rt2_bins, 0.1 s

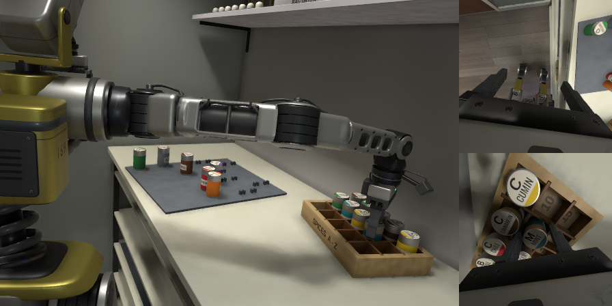R 26 -766 73, 1 0 -100, -74 67 -1, 55. L 402 37 272, 0 0 -100, 0 -100 0, 110. Base. Camera -685 -275 444, 95 -16 -27, -14 -99 10

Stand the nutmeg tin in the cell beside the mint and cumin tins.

0 128 128 131 128 128 128 128 128 128 128 128 128 128 0 128 128 128
